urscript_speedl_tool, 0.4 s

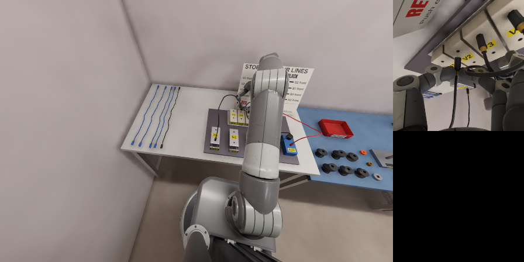R 296 634 589, -34 87 -36, 60 -9 -79, 4, tips 0 -17 160, 30 93 177, 0 11 161, -30 94 177. Base. Head 13 57. Camera 1547, 0 84 54, 100 0 0

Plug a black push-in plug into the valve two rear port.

speedl(in_tool([0.000, -0.003, 0.022, 0.00, 0.00, 0.00]), a=5)
rq_move(255)
set_thumb([0.000, 0.000, 0.000])
set_index([0.000, 0.000, 0.000])
set_middle([0.000, 0.000, 0.000])
set_ring([0.000, 0.000, 0.000])
set_base([0.000, 0.000, 0.000])
set_head([0.00, 0.00])
